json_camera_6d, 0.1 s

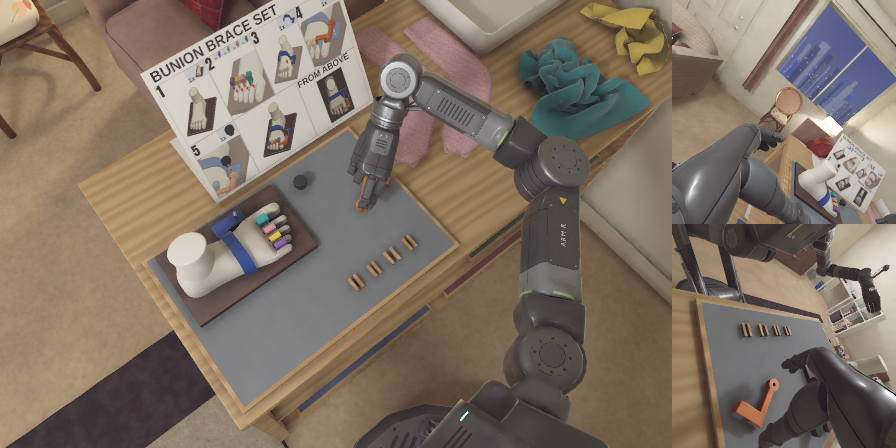R 70 -86 1080, -17 37 91, -22 89 -40, 91, tips 15 -6 125, 23 99 126, 7 100 126, -10 40 66, -21 39 60. L -305 352 697, 38 -73 57, 92 34 -17, 96, tips 15 12 123, 21 -106 124, 4 -106 125, -13 -107 122, -28 -104 102. Base. Camera 1019, 0 -41 -91
{"right": {"position": [0.070, -0.086, 1.080], "rotation": [0.960, 0.268, 0.075, -0.217, 0.891, -0.399], "gripper": 0.091, "thumb": [0.015, -0.006, 0.125], "index": [0.023, 0.099, 0.126], "middle": [0.007, 0.100, 0.126], "ring": [-0.010, 0.040, 0.066], "little": [-0.021, 0.039, 0.060]}, "left": {"position": [-0.305, 0.352, 0.697], "rotation": [0.066, -0.588, -0.806, 0.924, 0.340, -0.172], "gripper": 0.096, "thumb": [0.015, 0.012, 0.123], "index": [0.021, -0.106, 0.124], "middle": [0.004, -0.106, 0.125], "ring": [-0.013, -0.107, 0.122], "little": [-0.028, -0.104, 0.102]}, "base": [0.000, 0.000, 0.000]}

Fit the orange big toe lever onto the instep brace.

{"right": {"position": [0.069, -0.084, 1.082], "rotation": [0.961, 0.268, 0.075, -0.217, 0.890, -0.400], "gripper": 0.091, "thumb": [0.015, -0.006, 0.125], "index": [0.024, 0.101, 0.125], "middle": [0.007, 0.101, 0.126], "ring": [-0.010, 0.040, 0.066], "little": [-0.021, 0.039, 0.059]}, "left": {"position": [-0.306, 0.352, 0.697], "rotation": [0.065, -0.588, -0.807, 0.924, 0.340, -0.173], "gripper": 0.096, "thumb": [0.015, 0.012, 0.123], "index": [0.021, -0.106, 0.124], "middle": [0.004, -0.106, 0.125], "ring": [-0.013, -0.107, 0.122], "little": [-0.028, -0.104, 0.102]}, "base": [0.000, 0.000, 0.000]}
